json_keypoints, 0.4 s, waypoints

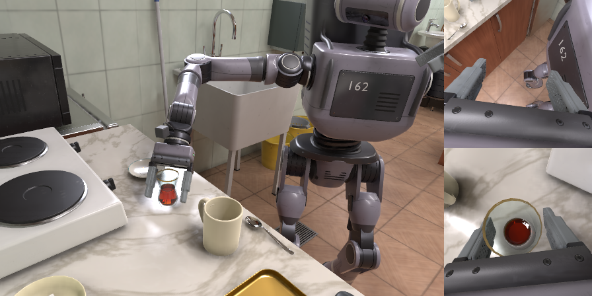R 508 -558 33, 68 -5 -73, -7 -100 0, 75. L 288 55 352, -8 -73 -67, -98 19 -9, 94. Camera 1134 -409 503, -88 -3 -46, -7 100 7
{"right": {"points": [425.6, -552.0, 120.3, 511.2, -510.9, 32.9, 504.1, -605.6, 33.1]}, "left": {"points": [297.7, 143.1, 433.0, 231.9, 66.0, 347.2, 343.4, 44.2, 357.0]}}

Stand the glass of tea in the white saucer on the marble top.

{"right": {"points": [425.9, -553.4, 120.9, 510.0, -527.1, 33.4, 505.4, -590.9, 33.2]}}
